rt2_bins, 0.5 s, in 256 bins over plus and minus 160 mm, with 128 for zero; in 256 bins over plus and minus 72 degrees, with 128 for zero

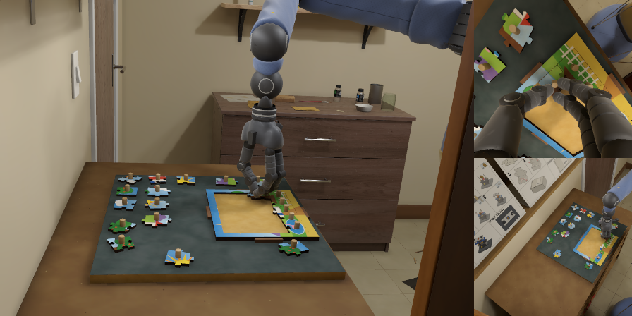R 601 -205 54, 0 0 -100, -73 69 0, 1, tips 0 -10 177, 15 17 179, -15 11 178. Base. Camera 784 990 510, -10 -95 -30, -99 8 7

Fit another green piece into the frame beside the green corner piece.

0 128 128 125 128 128 128 255 128 128 128 128 128 128 128 128 128 128 128 128
